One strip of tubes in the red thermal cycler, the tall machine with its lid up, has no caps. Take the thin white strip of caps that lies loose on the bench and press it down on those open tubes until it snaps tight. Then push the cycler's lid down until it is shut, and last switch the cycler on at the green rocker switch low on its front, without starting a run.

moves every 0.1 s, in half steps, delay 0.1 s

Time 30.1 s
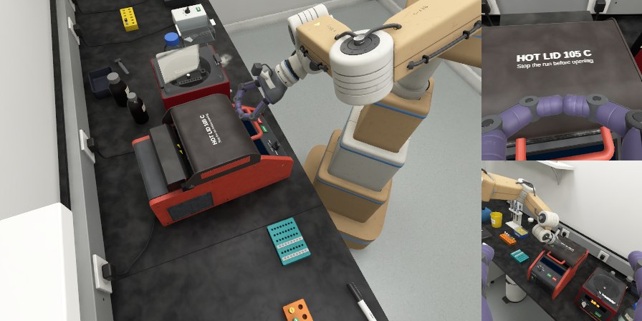C558 R594547490443519420418480554126t500426646i500574647e678548580 L497647382424563484472491595000t500508630i500495631e548579345

L524500504502504504500e499502502
L525502502503502502500t500498499i500503498e497502505
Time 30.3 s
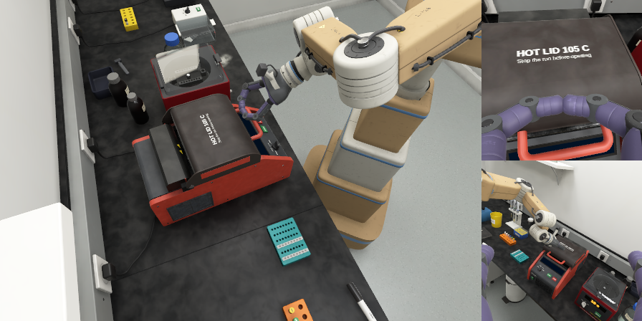C558 R593547490443519420418480554126t500426646i500574647e677548580 L499647383423562486474489596000t500508630i500495631e549579344

L525500502502504501500t500499499e498504506
L527502504502504501500e502516501
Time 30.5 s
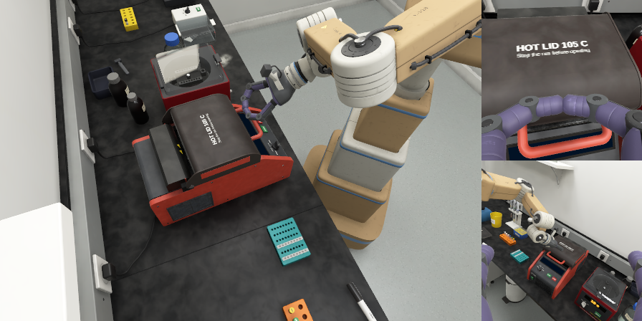C558 R593547491443519420418481554126t500426646i500574647e677548580 L502648383423562488475488596000t500508630i500495631e549580344

L531506514504506501500i500503498e523546487
L529502508503504502500e548574465
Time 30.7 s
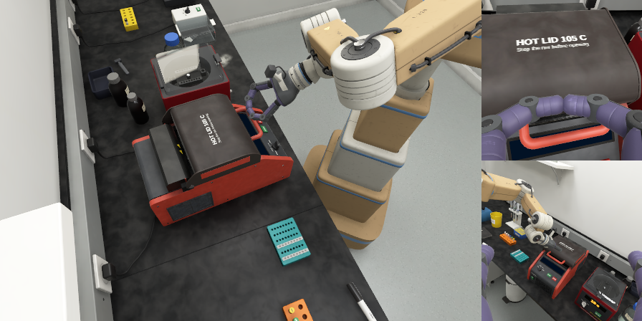C558 R593547490443519420418480554126t500426646i500574647e677548580 L504648385422562490477487597000t500508630i500495631e551583343

L532504495e568588457
L543510490501500503500i500502498e565570465
